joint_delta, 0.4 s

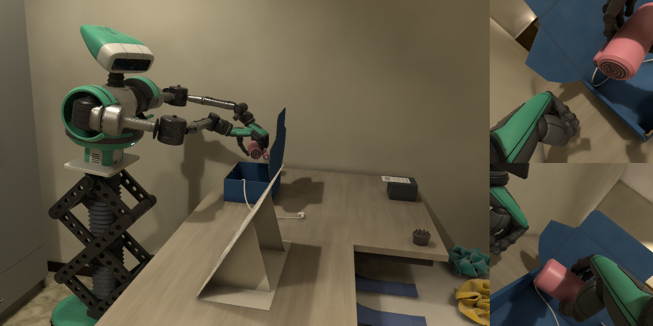R joints 86 -11 -92 74 15 -70 84, 548 252 981, 46 13 -88, 85 23 48, 51, tips 15 15 125, 21 81 125, 4 81 126, -13 80 122, -28 77 109. L joints 74 81 -74 93 85 -47 3, 540 436 928, 1 -1 -100, -99 17 -1, 0, tips 13 -42 123, 22 -50 126, 4 -50 126, -12 -51 122, -27 -53 109. Torso joints 258. Base. Camera 887 -1678 1462, -19 95 -27, 98 20 3

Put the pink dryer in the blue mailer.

R428486491427477554487485t502538489i499480497m500488497r501495499l500500500 L501501501501500499500500t501499500i499502499m500501500 B500500500
